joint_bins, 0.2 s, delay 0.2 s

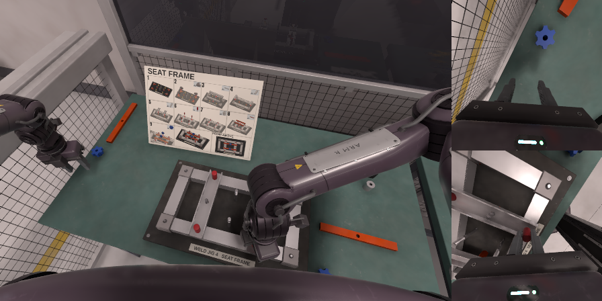R joints 82 23 -118 125 -68 -23 82, 258 -71 85, 0 0 -100, -95 -30 0, 16. L joints 79 59 -115 56 -57 13 -74, 486 538 45, 1 0 -100, 22 -97 0, 47. Torso joints 885. Base. Head 3 56. Camera 127 6 714, 56 2 -83, 4 -100 0

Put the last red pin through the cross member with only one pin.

126 128 127 126 130 126 126 0 128 128 128 128 128 128 128 110 128 128 128 128 128 128
